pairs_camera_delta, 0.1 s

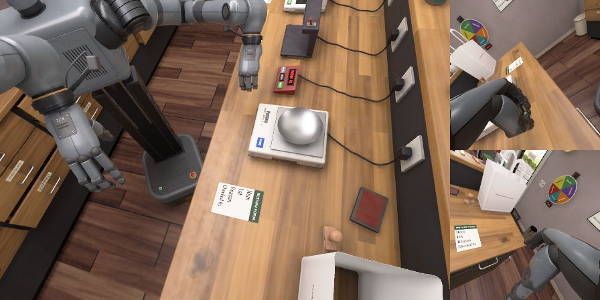R -249 18 491, 13 45 88, 35 81 -47, 96, tips 17 -13 122, 29 106 124, 6 107 125, -18 107 121. L 79 -240 811, 13 44 89, 14 -89 42, 15, tips 17 -29 123, 25 -62 124, 6 -59 124, -13 -55 121. Camera 706, -13 -45 -88

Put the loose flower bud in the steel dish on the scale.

R: position x=+0 y=+0 z=+0 | L: position x=+2 y=+2 z=-3 rotation rx=-0.1 ry=-0.2 rz=-0.4 grip=-15 thumb thumb_x=+0 thumb_y=-3 thumb_z=-1 index index_x=+0 index_y=+2 index_z=-1 middle middle_x=+0 middle_y=+2 middle_z=-1 ring ring_x=+0 ring_y=+0 ring_z=+0
